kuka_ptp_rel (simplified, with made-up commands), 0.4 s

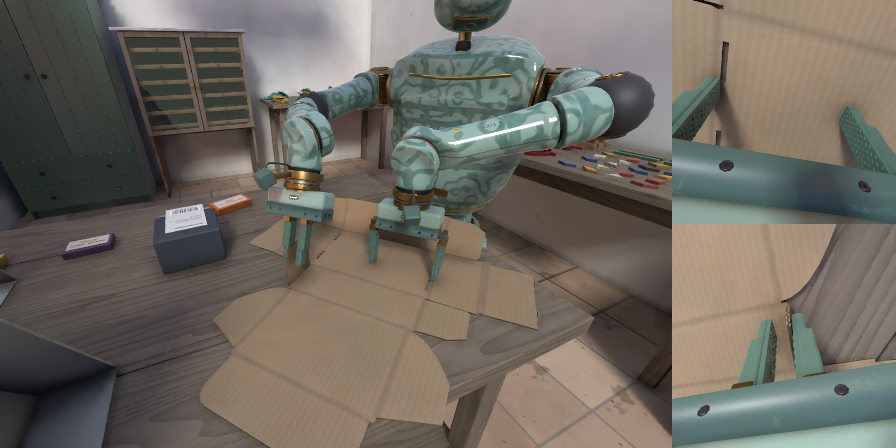R joints 100 11 -83 55 93 -84 61, 741 -80 54, 38 9 -92, 15 -99 -3, 16. L joints 110 17 -107 81 115 -86 98, 605 73 16, 11 2 -99, 13 -99 0, 110. Torso joints 170. Base. Camera 1064 239 365, -72 -50 -48, -57 82 -1

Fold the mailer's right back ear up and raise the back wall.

R: PTP_REL {A1 0.06, A2 -3.21, A3 -0.36, A4 -5.28, A5 1.34, A6 -2.44, A7 -0.86}
R: GRIP(15.8)
L: GRIP(110.0)
